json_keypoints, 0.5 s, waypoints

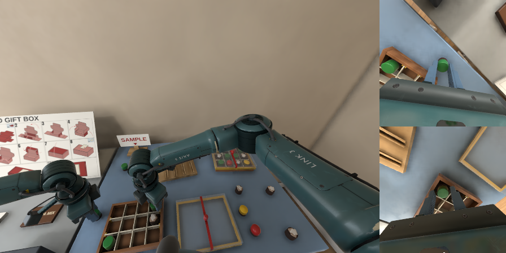R 359 83 44, 0 0 -100, -69 -72 0, 37. L 359 288 31, 0 0 -100, 87 50 0, 26. Base. Camera 117 -12 520, 83 -11 -55, -13 -99 0
{"right": {"points": [359.2, 83.6, 163.8, 378.7, 103.4, 43.7, 339.5, 62.5, 44.0]}, "left": {"points": [358.7, 287.8, 151.4, 378.5, 299.7, 31.5, 338.9, 276.8, 31.4]}, "base": [0.0, 0.0, 0.000]}

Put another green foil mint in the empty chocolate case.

{"right": {"points": [365.4, 52.2, 183.8, 384.7, 72.2, 63.7, 345.3, 31.6, 64.0]}, "left": {"points": [356.0, 268.0, 191.4, 374.1, 278.8, 71.5, 338.0, 258.0, 71.4]}, "base": [0.2, 0.0, 0.000]}
